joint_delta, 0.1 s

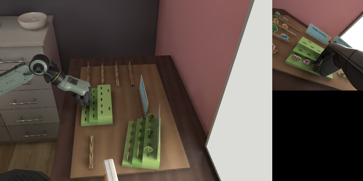R joints 38 -10 123 -14 -70 21, 414 -298 49, 9 -9 -99, 52 -85 13, 0, tips 20 44 148, 23 65 150, 8 54 76, -14 52 67. Torso joints 719. Base. Camera -143 -947 797, 65 43 -63, 58 -82 3

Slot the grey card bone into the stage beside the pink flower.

R498504513500483497505t500495500i498508500m500498509r500499506 B500500500
